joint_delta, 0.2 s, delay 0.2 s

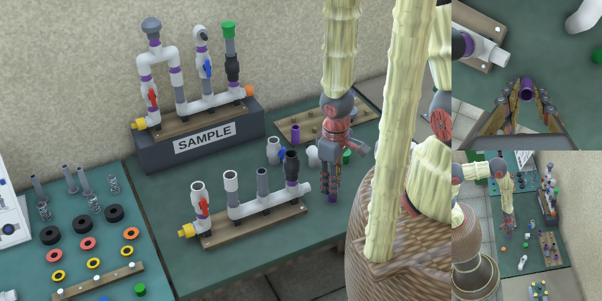R joints -4 29 48 103 -34 0 6, 406 23 54, -1 0 -100, 52 -85 0, 25. Torso joints 411. Base. Camera -493 565 1087, 73 -21 -65, -34 -94 -9

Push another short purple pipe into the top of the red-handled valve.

R500503460537502500498475 B500500500
